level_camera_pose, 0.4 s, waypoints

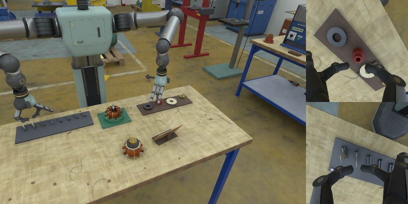R -600 707 808, -1 100 0, 64 0 77, 15, tips 0 -17 129, 23 98 133, 0 16 131, -23 103 129. L 77 694 1067, 0 100 -1, 34 1 94, 34, tips 0 27 129, 23 -103 129, 0 -25 131, -23 -103 129. Base. Camera 771, 3 57 82, 100 -5 0
R350677452499600500564500577015t500500500i500500500m500500500r500500500 L519674517500600499534501594034t500500500i500500500m500500500r500500500 B500500500

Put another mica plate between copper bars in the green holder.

R350682452499600500564500577007t500505500i500504496m500495500r500499500 Lt500500499
